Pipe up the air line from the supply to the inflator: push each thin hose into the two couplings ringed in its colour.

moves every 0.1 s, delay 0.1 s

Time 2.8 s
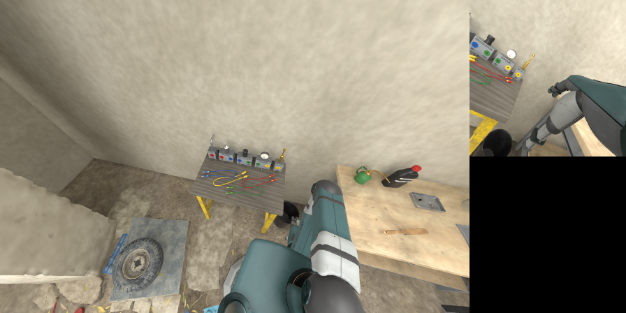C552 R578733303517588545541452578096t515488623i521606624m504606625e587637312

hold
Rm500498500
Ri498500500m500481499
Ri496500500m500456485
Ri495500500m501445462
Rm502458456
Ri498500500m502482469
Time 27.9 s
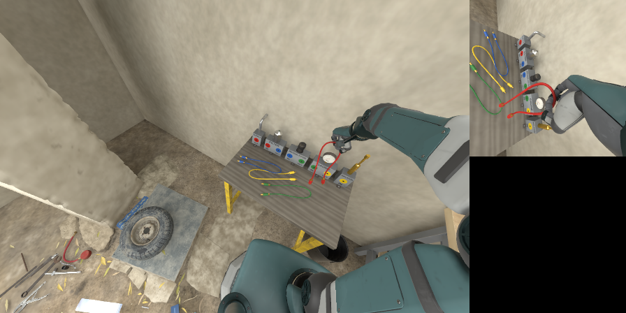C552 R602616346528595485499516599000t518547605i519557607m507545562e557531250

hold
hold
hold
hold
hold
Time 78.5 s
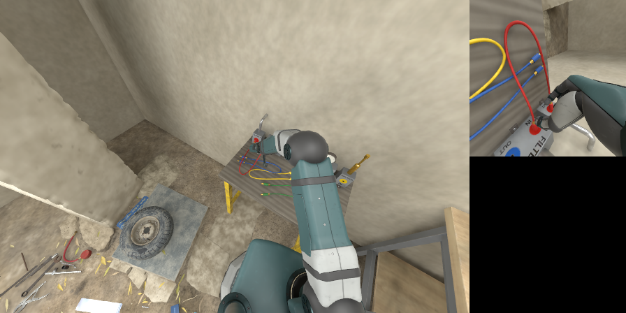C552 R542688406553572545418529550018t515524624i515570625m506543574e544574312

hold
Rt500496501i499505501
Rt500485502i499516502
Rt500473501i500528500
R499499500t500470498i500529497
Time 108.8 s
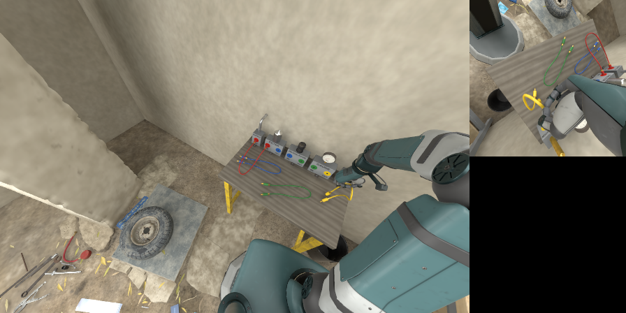C552 R627654322563576488431563536000t518537606i520552609m507544565e575539268

R503531471496502503500
R501533471496502503500
R500534472496502503500
R500534473496502503500
R500535474496502504500
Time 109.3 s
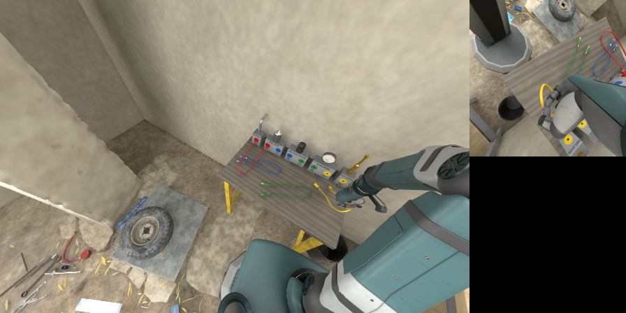C552 R628672307559578480429562534000t518537606i520552609m507544565e583543271

R499537476496502504500
R499538479496502504500
R499539481496502504500
R499539483497501504500
R499539485497501503500i501494496
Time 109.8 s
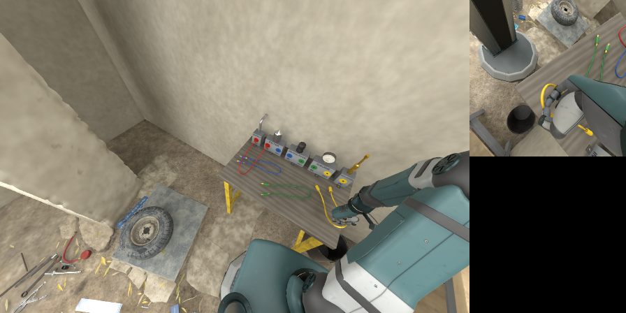C552 R627692295552581472426559532000t518537606i520552609m507544565e596554278

R499537489498501503500t500504498i501493495m500500499
R499534492498501502500t500505498
R500528495t500504499m500501498
R499521496499500501500t500502499i500495496m500500499
R499511498m500500501
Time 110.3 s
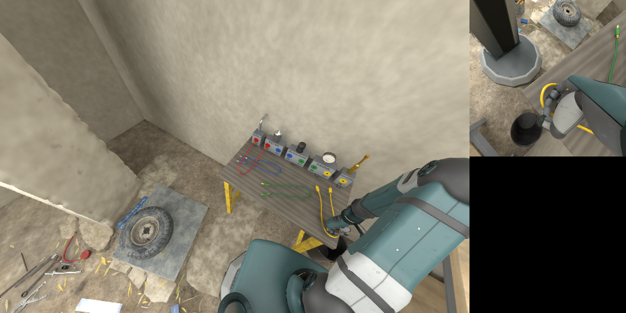C552 R626709290549582469424557531000t518537605i520552609m507545563e605567283

hold
R500500500
hold
Ri500495497m500500501
Rt500499500i500500498m500499503
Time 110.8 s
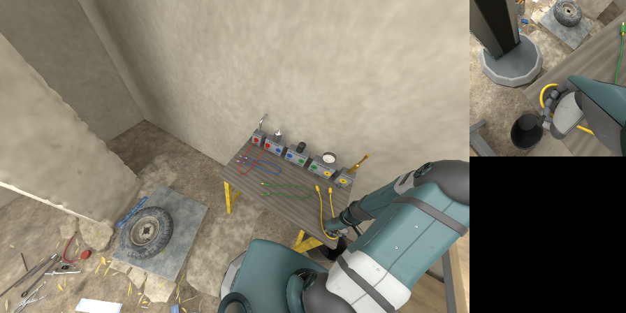C552 R626711290548582469424557531000t518536606i520552609m507545564e605568284

Rt499493502i498510499m499500506
Rt499489501i498517499m499500506
Rt499489501i497517500m500500506
Ri497517501m500500502
Ri498515502m500500502
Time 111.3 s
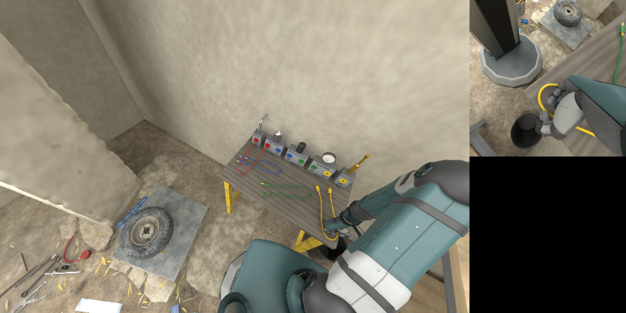C552 R627711290548582469424557531012t517526607i518562605m506544572e605567284

Ri498515503m500500502
Ri497515504
Ri497515504
hold
Ri497515504
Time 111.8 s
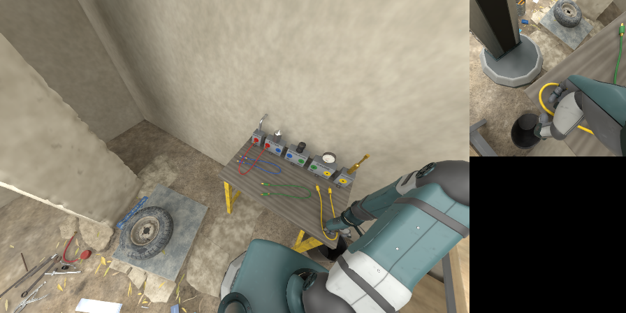C552 R627710289548582469423557531016t517524607i518567605m506544574e605567283

R496503503i497515504
R496498503500501499500i497515504
R496492504501502498500i497514504
R496485505502502498500
R497477508502503497500i500500501
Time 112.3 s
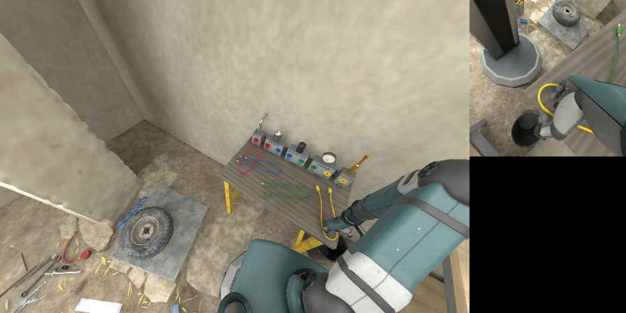C552 R626706290549581469425557533024t517524607i515582610m506544574e603564282

R495472515504504495500i502491498
R492469525506506493500i502489497
R489468533507507493500i501491498
R488469535508508493500
R490473531508507494500
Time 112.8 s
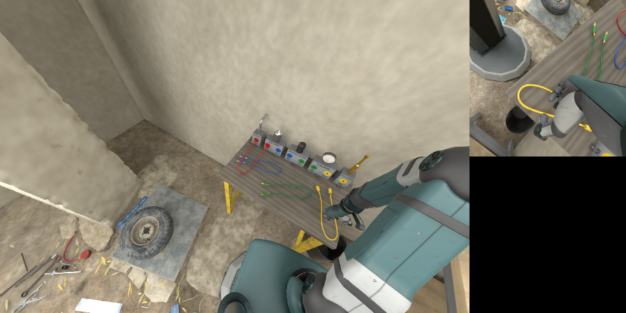C552 R623690303554579472436561547018t517524607i517570608m506544574e590551280

R492479525507506496500
R495488515504504498500
hold
hold
hold
R491503511503501499500t500503500i500497500
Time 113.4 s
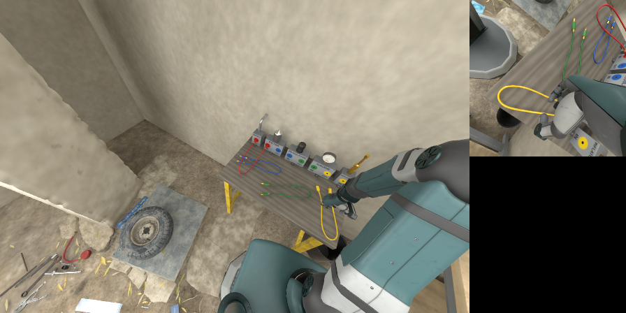C552 R620685310556579474441560555018t517524607i517569608m506544574e584548278

R482507523506502498500
R474510535508504498500t500503500
R469511542511506499500t500500499i500498499
R466512545513508499500t501502498i501496498m500500498
R465511546514508501500t500499499i500498499m500499500
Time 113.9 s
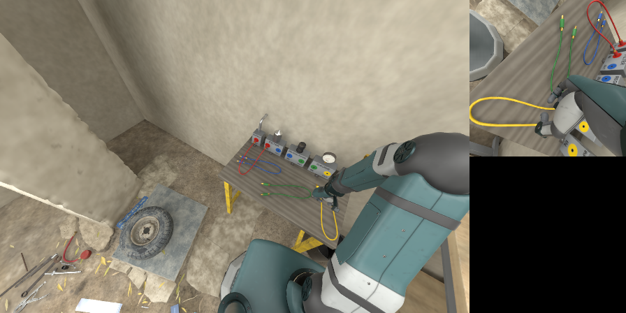C552 R610689326556580480447553566013t517527606i517566608m506544574e578552287

R465511547514508502500t500502499i500497499m500500498
R465511547514509503500t500500501i500502501m500500501
R465511547515510505500
R464511547515510506500t500500501
R464511546515509507500
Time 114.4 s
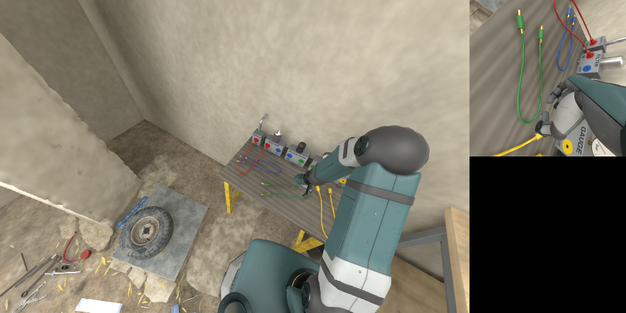C552 R593695350549587492458532585012t517528606i518566608m506544574e570559299

R465511546514509508500
R465513546513509509500
R466514545512507509500
R471513538510505507500
R478511529507503505500
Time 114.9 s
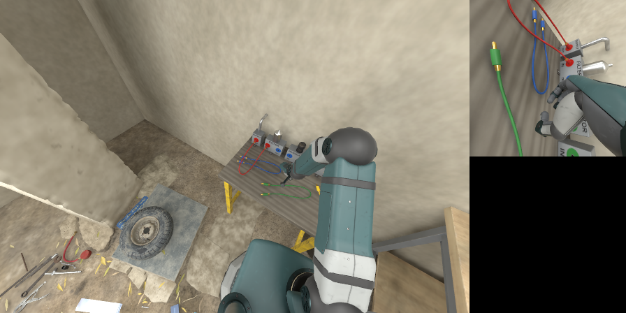C552 R576702374536593506469506595012t517528607i518566608m506544574e563571309

R487506516504501503500
R494502506
hold
hold
R501509500
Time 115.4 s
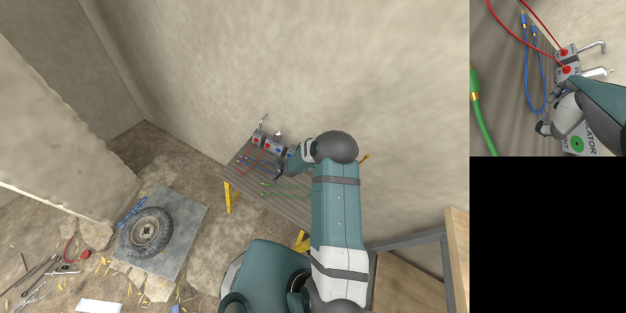C552 R571704380533594510470501595012t517528607i518566608m506544574e561574311

R502518499500501500500
R503521499
R503518500
R502515500
R501513500
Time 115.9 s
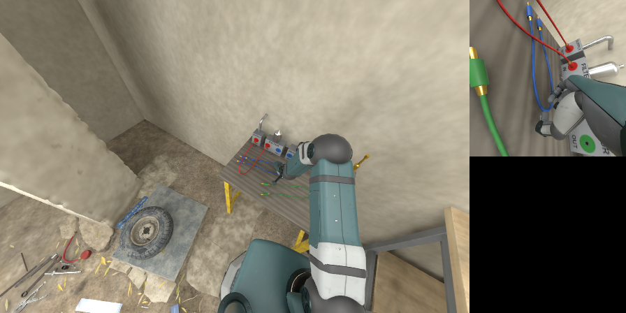C552 R572712380533594509471501596012t517528607i518566608m506544574e562581315

hold
R500504499
hold
hold
Rt501505500i500496501
hold
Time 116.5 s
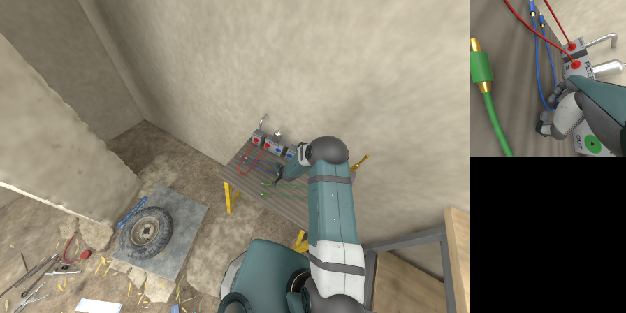C552 R572714381533594510471500596011t517529606i518565607m506544574e562582315

hold
Ri500496501
hold
Rt500498500i500496501
Rt500496500i500496501
hold
Ri500496501
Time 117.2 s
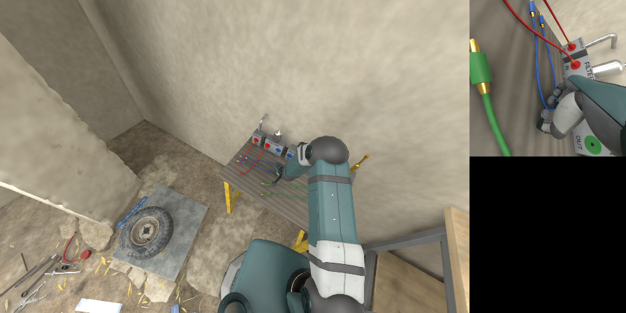C552 R572714381533594510471500596006t517531606i518559607m506544574e562582315

Ri500496501
hold
R501504498i500499501
Rt500503500i500499500m500500499
Rt501505499i501497499m500500497
Rt501507498i501494498
Rt501506498i501494498m500500497
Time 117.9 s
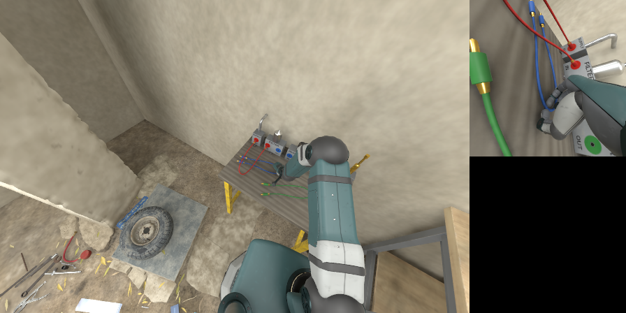C552 R572714381533594510471500596000t518534605i519555606m507544572e562582315

Rt500505498i500495499m500500497
Rt500504499m500500497
Ri501495499m500500497
Rt500505498m500500497
Ri501494499m500500497
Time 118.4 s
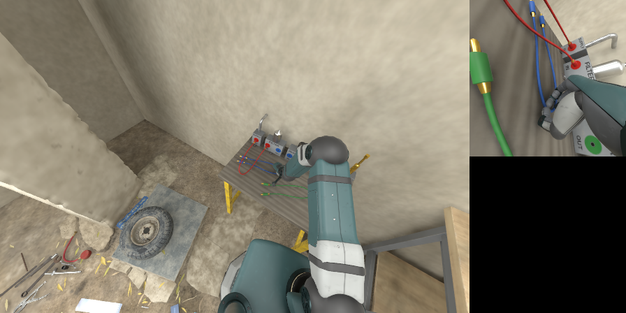C552 R572714381533594510471500596000t518536605i519553606m507544567e562582315

Rm500500497
R501502499m500500497
R501499498t500506498m500501498
R501496498i501494498m500501498
R501492499t500507497i501494497
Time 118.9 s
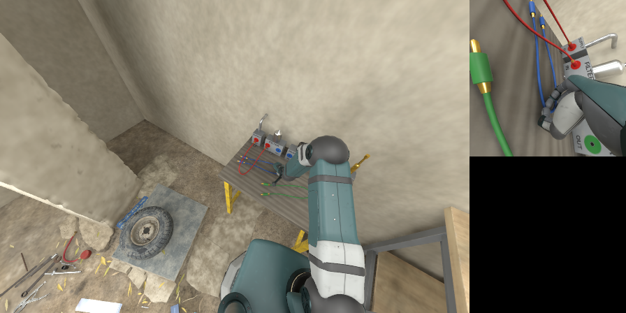C552 R572713380533594510471500596000t518536606i520552607m507545563e562581315

R500489500t500506497i501495497
R500489500t500504499i500497499
R500490500t500503499m500500501
R500493500m500500502
R500495501t500504498
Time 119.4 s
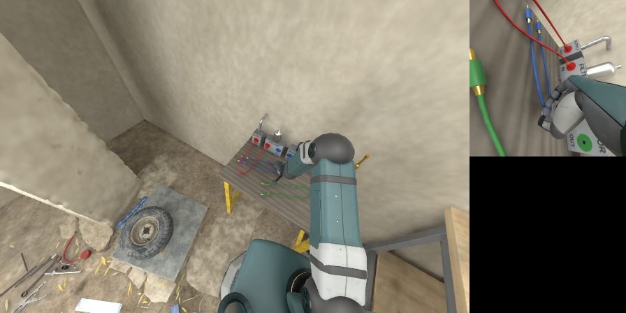C552 R573708380533594510471501596000t518536607i519552608m507545563e562577313

Ri501496498
hold
hold
hold
R500490498
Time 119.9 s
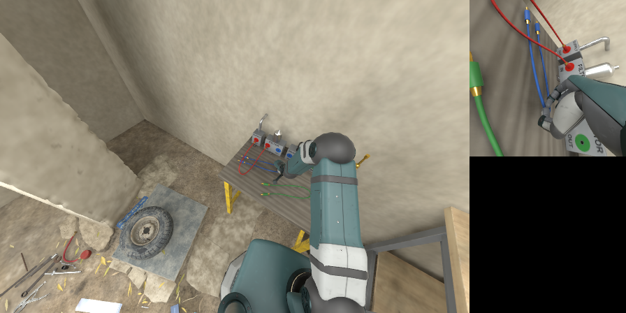C552 R573708380533594510471501596000t518536607i520552608m507545564e562577313

R500478497499500500500
R500467495498500500500
R500461495498500500500m500499501
R500458495498500501500
R500457495497500501500
